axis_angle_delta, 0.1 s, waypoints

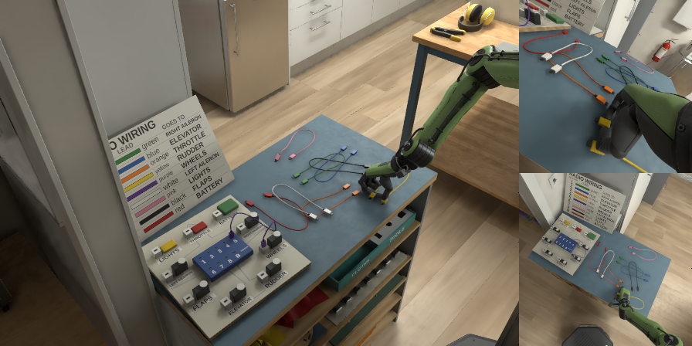R 219 -528 878, 13 11 -99, 37 -93 -5, 8, tips 18 31 106, 18 63 108, 6 44 74, -10 41 66. Base. Camera 975 317 1941, -30 -69 -66, -90 44 -4

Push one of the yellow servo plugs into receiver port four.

position: 0.0 0.0 0.0; rotation: 0.44 0.55 -0.71 0.3; gripper: 0.4; thumb: 0.0 0.5 0.0; index: 0.0 -0.5 0.0; middle: 0.0 0.0 0.0; ring: 0.0 0.0 0.0
